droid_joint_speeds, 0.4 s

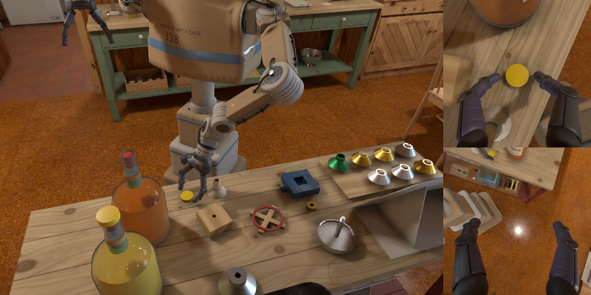R joints 6 132 28 138 -41 34 -152, 303 -262 1184, 32 29 -90, 83 -54 12, 126, tips 0 -74 146, 0 74 147. L joints 76 31 -123 101 -25 -40 -147, 429 184 783, 48 -17 -86, -34 -94 0, 59, tips 0 38 146, 0 -38 146. Torso joints 538. Base. Camera 1010 607 1549, -69 -36 -63, -46 89 1

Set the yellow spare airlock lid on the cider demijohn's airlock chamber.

[0.00, 0.00, 0.00, 0.00, 0.00, 0.00, 0.00, 0.00, 0.000, 0.000, 0.000, 0.000, 0.000, 0.000, -0.04, -0.03, -0.01, -0.09, 0.06, 0.03, -0.04, 0.65, 0.000, -0.014, 0.000, 0.000, 0.013, 0.000, 0.000, 0.000, 0.000, 0.000]
